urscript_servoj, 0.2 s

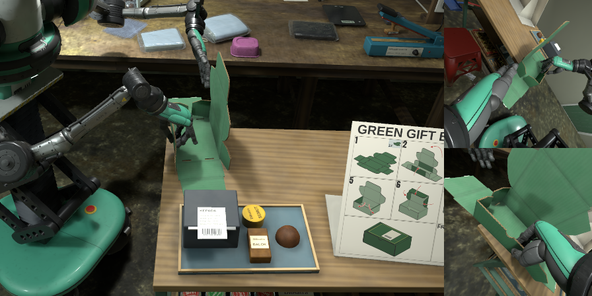R joints 52 16 -45 101 40 -82 6, 519 33 859, -2 -2 -100, 69 73 -2, 0, tips 17 38 123, 22 51 126, 4 47 122, -12 44 120, -27 88 110. L joints -5 52 25 107 111 -82 31, 399 293 921, -31 -89 -35, -90 15 40, 29, tips 55 -104 74, 27 -143 97, 4 -153 102, -18 -145 98, -40 -123 85. Torso joints 204. Base. Camera 976 -828 1639, -27 72 -64, 92 39 6
servoj([0.9154, 0.2747, -0.7776, 1.7565, 0.7000, -1.4371, 0.1113]) # right
rq_move(255) # right
set_thumb([0.017, 0.038, 0.123]) # right
set_index([0.022, 0.051, 0.126]) # right
set_middle([0.004, 0.047, 0.122]) # right
set_ring([-0.012, 0.044, 0.120]) # right
set_little([-0.027, 0.088, 0.110]) # right
servoj([-0.0955, 0.9148, 0.4412, 1.8758, 1.9319, -1.4273, 0.5413]) # left
rq_move(178) # left
set_thumb([0.055, -0.104, 0.074]) # left
set_index([0.027, -0.143, 0.097]) # left
set_middle([0.004, -0.153, 0.102]) # left
set_ring([-0.018, -0.145, 0.098]) # left
set_little([-0.040, -0.123, 0.085]) # left
set_torso([0.204])
set_base([0.000, 0.000, 0.0000])

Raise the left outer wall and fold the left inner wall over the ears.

servoj([0.9037, 0.2749, -0.7884, 1.7390, 0.6951, -1.4268, 0.1055]) # right
set_thumb([0.019, 0.066, 0.108]) # right
set_index([0.019, 0.030, 0.116]) # right
set_middle([0.004, 0.044, 0.120]) # right
set_ring([-0.011, 0.043, 0.120]) # right
set_little([-0.027, 0.089, 0.110]) # right
servoj([-0.1372, 0.9093, 0.4857, 1.9114, 1.9133, -1.4346, 0.5272]) # left
set_base([0.000, 0.000, 0.0004])
